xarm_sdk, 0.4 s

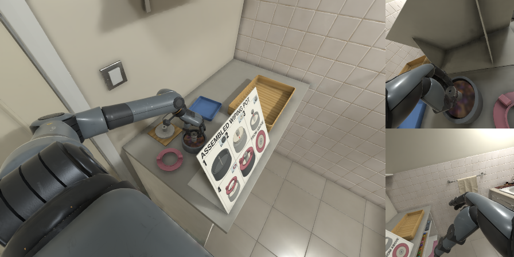R 485 -295 379, 45 65 -61, 88 -44 18, 96, tips 17 -13 122, 29 106 123, 6 107 125, -18 107 121. L 509 349 75, 0 1 -100, -59 81 0, 22, tips 16 -28 123, 25 -68 124, 6 -65 124, -13 -40 61. Base. Head 38 49. Camera 112 47 696, 51 40 -76, 61 -79 0
right.set_servo_cartesian([485.0, -294.7, 378.9, 163.6, -50.8, 76.2])
right.set_gripper_position(850)
right.move_thumb(16.8, -12.6, 122.0)
right.move_index(29.1, 106.0, 123.5)
right.move_middle(5.6, 106.9, 124.6)
right.move_ring(-18.0, 106.8, 121.1)
left.set_servo_cartesian([508.9, 349.3, 75.2, 179.7, 0.4, -143.9])
left.set_gripper_position(198)
left.move_thumb(15.8, -27.6, 122.9)
left.move_index(25.4, -67.9, 124.4)
left.move_middle(5.6, -65.0, 124.3)
left.move_ring(-13.2, -40.2, 61.1)
base.move(0.0, 0.0, 0.0)
head.move(37.8, 49.4)

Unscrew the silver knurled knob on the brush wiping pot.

right.set_servo_cartesian([484.9, -294.7, 379.0, 163.6, -50.8, 76.2])
left.set_servo_cartesian([507.4, 347.7, 76.4, 180.4, 0.2, -100.3])
left.set_gripper_position(75)
left.move_thumb(19.2, -38.8, 120.4)
left.move_index(24.4, -59.9, 122.4)
left.move_middle(5.6, -59.1, 122.2)
left.move_ring(-13.2, -40.7, 58.1)
base.move(-0.1, 0.0, 0.0)
